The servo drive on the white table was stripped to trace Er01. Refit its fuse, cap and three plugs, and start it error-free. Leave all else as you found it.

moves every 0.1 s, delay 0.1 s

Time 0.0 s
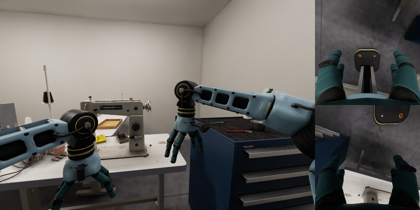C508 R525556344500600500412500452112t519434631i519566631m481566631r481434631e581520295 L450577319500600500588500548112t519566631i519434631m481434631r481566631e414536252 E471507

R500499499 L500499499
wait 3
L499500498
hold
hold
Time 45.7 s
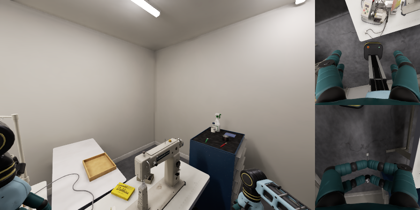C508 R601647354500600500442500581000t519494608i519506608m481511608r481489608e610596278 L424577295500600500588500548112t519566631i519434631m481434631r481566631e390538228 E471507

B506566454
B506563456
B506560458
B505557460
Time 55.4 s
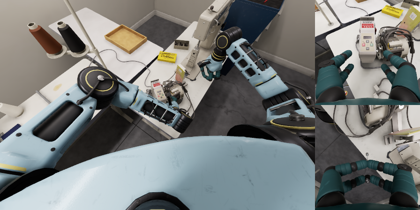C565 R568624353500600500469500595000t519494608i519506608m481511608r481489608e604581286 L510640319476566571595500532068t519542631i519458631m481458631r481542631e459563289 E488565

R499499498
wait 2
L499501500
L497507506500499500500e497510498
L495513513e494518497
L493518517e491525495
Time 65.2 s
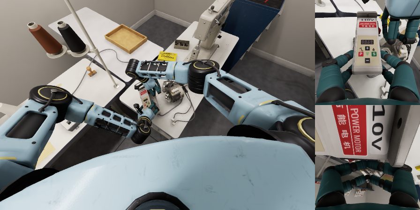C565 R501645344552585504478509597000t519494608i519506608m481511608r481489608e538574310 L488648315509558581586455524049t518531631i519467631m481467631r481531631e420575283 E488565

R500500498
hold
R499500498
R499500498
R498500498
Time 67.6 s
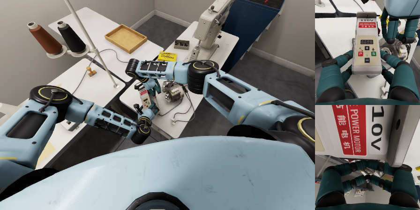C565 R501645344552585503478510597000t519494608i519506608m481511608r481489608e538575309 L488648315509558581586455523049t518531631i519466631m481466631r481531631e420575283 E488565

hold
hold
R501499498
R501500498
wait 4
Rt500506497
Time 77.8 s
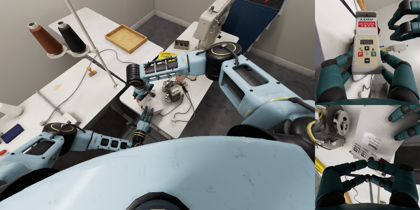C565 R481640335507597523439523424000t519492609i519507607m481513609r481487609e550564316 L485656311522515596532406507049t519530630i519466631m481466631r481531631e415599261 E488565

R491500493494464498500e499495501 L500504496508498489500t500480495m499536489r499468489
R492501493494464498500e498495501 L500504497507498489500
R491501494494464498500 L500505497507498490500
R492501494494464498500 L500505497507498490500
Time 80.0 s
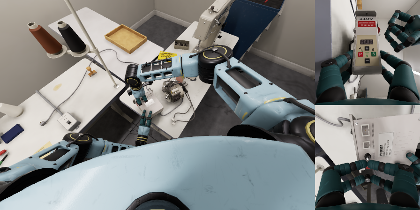C565 R473648330498600504550505413000t519492609i519507607m481513609r481487609e545566314 L485662309517495598502400494049t519530631i519466631m481466631r481531631e425607255 E488565

R497508499498496500500
R497508500498496501500
R498507500
R499506499 L500497499
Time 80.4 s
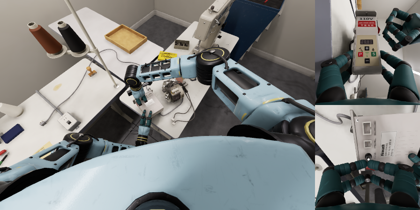C565 R472650330497600502553503415000t519492609i519507607m481513609r481487609e544567314 L485662309517495598503400494049t519530631i519466631m481466631r481531631e426607255 E488565

R500505499
R500504499
R500504499
R500503498
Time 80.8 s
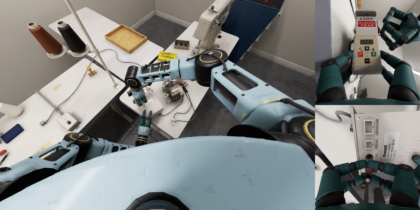C565 R472652330497600502553503415000t519492609i519507607m481513609r481487609e543569313 L485662309517495598503400494049t519530631i519466631m481466631r481531631e426607255 E488565

R501504498
R501504498
hold
Ri500501502
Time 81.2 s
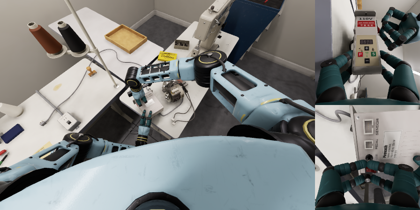C565 R472653330497600502553503416000t519492609i519506606m481513609r481487609e543569313 L485662309517495598502400495049t519530631i519465631m481466631r481530631e426607255 E488565

hold
R501501499500500500500
hold
hold
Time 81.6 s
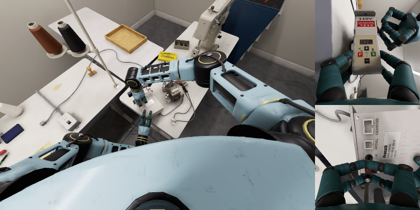C565 R472653330497600502553503416000t519492609i519506606m481513609r481487609e543569313 L485662309517495598502400495049t519530631i519465631m481466631r481530631e425607255 E488565

hold
hold
R501502499
hold
hold
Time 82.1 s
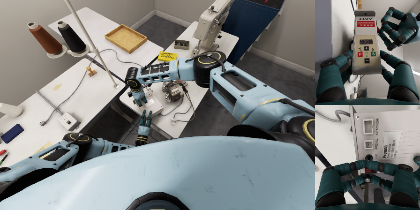C565 R472653330497600502553503416000t519492609i519506606m481513609r481487609e543569313 L485662309517496598502400495049t519530631i519465631m481465631r481530631e425607255 E488565

R501498498
R501494498e499495502
R501491498
R501489499
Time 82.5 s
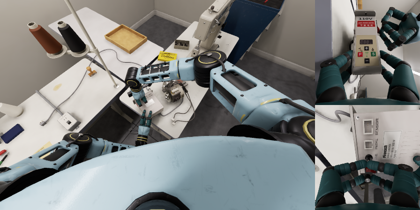C565 R472653330497600502554503416000t519492609i519506606m481513609r481487609e543569313 L485662309517495598502400495049t519530631i519465631m481465631r481530631e425607255 E488565

R503489500
R507489502
R512493504
R517496507
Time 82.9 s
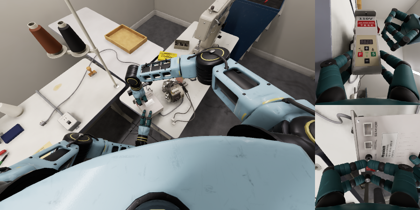C565 R473650331497600502553503416000t519492609i519507608m481513609r481487609e544567314 L485662309517495598502400494049t519530631i519465631m481465631r481530631e426607255 E488565

R520499508
R521501509
R517503506
R511504504
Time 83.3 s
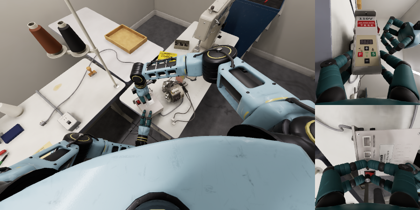C565 R478649333497600502553503416000t519492609i519507608m481513609r481487609e549566315 L485662309517495598503400494049t519530631i519465631m481465631r481530631e426607255 E488565

R505504501
hold
R501500499
hold
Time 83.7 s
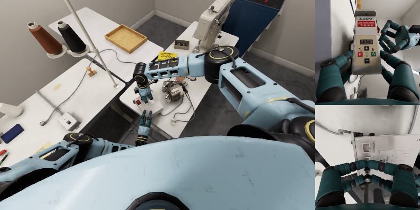C565 R480651334497600502553503416000t519492609i519507608m481513609r481487609e551567315 L485662309517495598503400494049t519530631i519465631m481465631r481530631e426607255 E488565

hold
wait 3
R500501499
R499502499
R499503498
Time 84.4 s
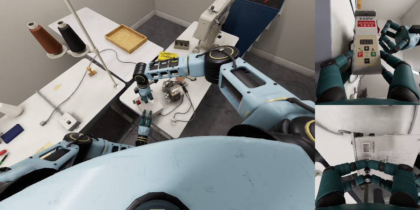C565 R480651334497600502553503416000t519492609i519507608m481513609r481487609e550567315 L485662309517495598503400494049t519530631i519465631m481465631r481530631e426607255 E488565

R500503498
hold
hold
Li499537487m499536489r499468487
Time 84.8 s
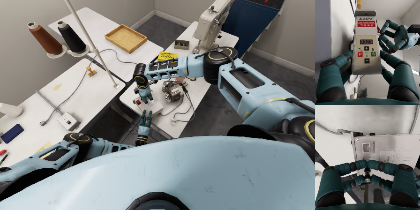C565 R480652334497600502553503416000t519492609i519507608m481513609r481487609e550567315 L485662309517495598503400494049t519530631i519465631m481465631r481530631e426607255 E488565

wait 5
R500499499
hold
R500500499
R500501499
R500502499
R500502498
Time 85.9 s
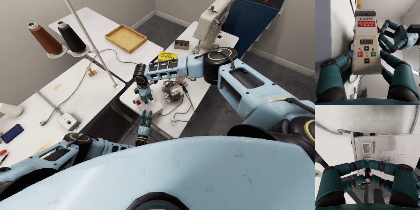C565 R480652334497600502553503416000t519492609i519507608m481513609r481487609e550568315 L485662309517495598503400494049t519530631i519465631m481465631r481530631e426607255 E488565

R500503498
R501503498
R501503499
R501503499
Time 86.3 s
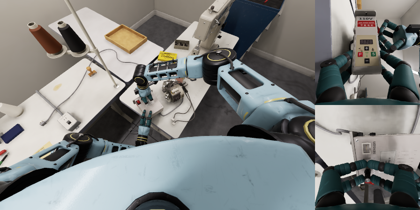C565 R480654334497600502553503416000t519492609i519507608m481513609r481487609e550568314 L485662309517495598503400494049t519530631i519465631m481465631r481530631e426607255 E488565

R501502498500505500500
R501501497500511500500
R501500496500517500500
R502500495500522500500
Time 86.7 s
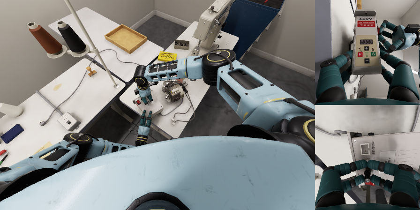C565 R480654334497600502548503412000t519492609i519507608m481513609r481487609e550569314 L485662309517495598502400494049t519530631i519465631m481465631r481530631e426607255 E488565

R502500495500525500500e501500500
R502500495499525500500e501499500
R501499496499519500500
R501499497
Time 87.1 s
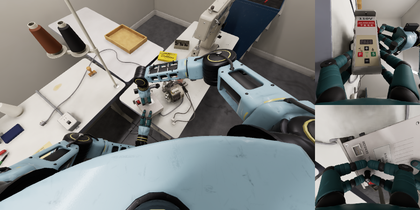C565 R480654333497600502525502403000t519492609i519507608m481513609r481487609e550569314 L485662309517495598502400494049t519530631i519465631m481465631r481530631e425607255 E488565

R501499498500505500500
hold
hold
hold
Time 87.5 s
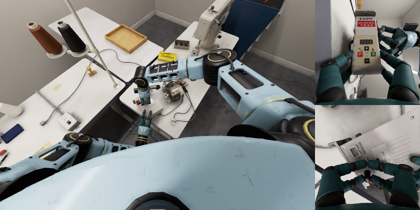C565 R480654333497600502518502402000t519492609i519507608m481513609r481487609e550569314 L485662309517495598502400494049t519530631i519465631m481465631r481530631e425607255 E488565

hold
Rt500498500i500502501m500500499r500500499
Rt500494500i500506501m500502500r500498500
Rt500492500i500508501m500503500r500497500
Ri500507501
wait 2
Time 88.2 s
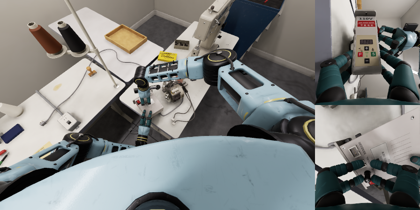C565 R481654333497600502518502402014t519484609i519515609m481515609r481484609e550569314 L485662309517495598503400494049t519530631i519465631m481465631r481530631e426607255 E488565

hold
Rt500505500i500495500m500495500r500505500
hold
Rt500505500i500495500
Rt500500499i500499499m500499499r500501499
Rt500502498i500496496m500495496r500505496
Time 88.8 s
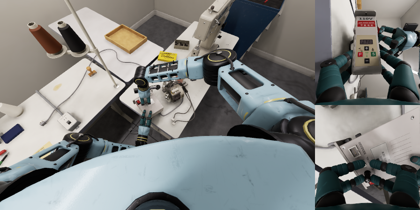C565 R481654333497600502518502402006t519489609i519511609m481513609r481487610e550569314 L485662309517495598503400494049t519530631i519465631m481465631r481530631e426607255 E488565

Rt500504495i500492492m500490492r500510492
Rt500506495i500490492m500488491r500512491
Rr500511491
Rt500501500i500498499m500491493r500509493
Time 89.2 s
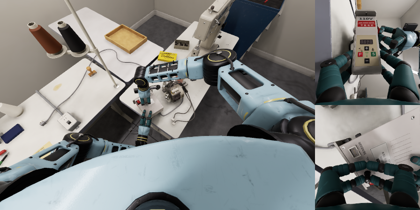C565 R481654333497600502518502402000t519492605i519504603m481511608r481489608e550569314 L485662309517494598503400494049t519530631i519465631m481465631r481530631e426607255 E488565

Rt500498502i500503503m500495497r500504497
Rt500495504i500507505m500500499r500499500
Rt500496503i500506504r500500499
Rt500499500i500502501m500498498r500503498
Rt500504497i500495496m500492495r500508495
Rt500507494i500490491m500487490r500513490
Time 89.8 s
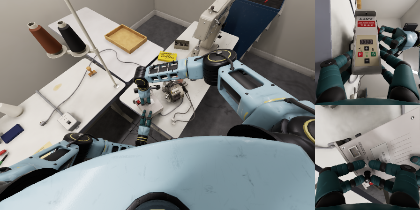C565 R481654333497600502518502402006t519488608i519510607m481513608r481487608e550569314 L485662309517494598503400494049t519530631i519465631m481465631r481530631e426607255 E488565

Rt500507495i500489491m500486489r500514489
Rt500504497i500493495m500487490r500513490
Rt500501500i500499500m500491494r500509494
Rt500497502i500504503m500496497r500504497
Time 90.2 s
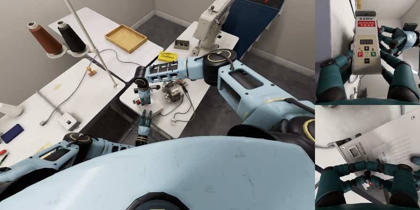C565 R481655333497600502518502402000t519493604i519504603m481511608r481489607e550569314 L485662309517494598503400494049t519530631i519465631m481465631r481530631e426607255 E488565

Rt500494504i500508505m500501500r500499500
Rm500500499
Rt500498501i500503501m500497498r500503498
Rt500504497i500495496m500491494r500509494
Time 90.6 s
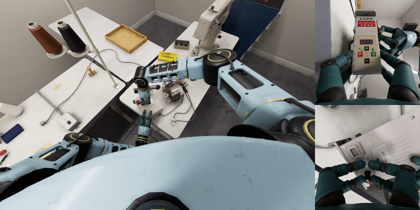C565 R481654333497600502518502402006t519488608i519510607m481513608r481487608e550569314 L485662309517494598503400494049t519530631i519465631m481465631r481530631e426607255 E488565

Rt500508494i500488491m500486490r500514490
Rt500508494i500488491m500486489r500514489
Rt500505497i500493495
R500499498500503500500t500501499i500498499m500489492r500510492
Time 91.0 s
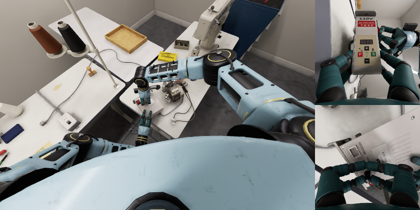C565 R481655333497600502518502402000t519493604i519504602m481511608r481489607e550569314 L485662309517494598503400494049t519530631i519465631m481465631r481530631e426607255 E488565

R500499496500514501500t500498501i500503502m500493495r500506496
R500499494500527501500t500495503i500507504m500498499r500501499 L501498499502500499500
R500499493499537501500t500494504i500508505m500500499r500499500
R500499492499542500500t500498501i500504502m500497498r500503498
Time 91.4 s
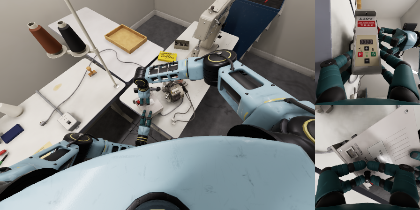C565 R481655332497600502502502400002t519489606i519508605m481512608r481488608e551569314 L485662309517494598502400494049t519530631i519465631m481465631r481530631e426607255 E488565

R499499492498544499500t500504498i500495497m500491494r500509494
R499499492497544497500t500509494i500488491m500486489r500514489e492503498 L500497499
R498498492496544495500m500486489r500514489
R497497493495544494500i500493495
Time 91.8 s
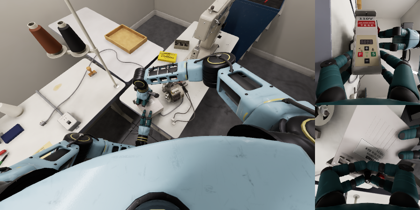C565 R480655330499600501457500410000t519493605i519504603m481511608r481489608e550571314 L485662310517494598502400494049t519530631i519465631m481465631r481530631e426607255 E488565

R496497493493544494500t500499500i500500501m500491493r500509493
R495497493492544495500t500497502i500504503m500495497r500504497
R495498494492544496500t500494504i500509505m500501500r500499500
R495498495492544496500i500507504m500500499
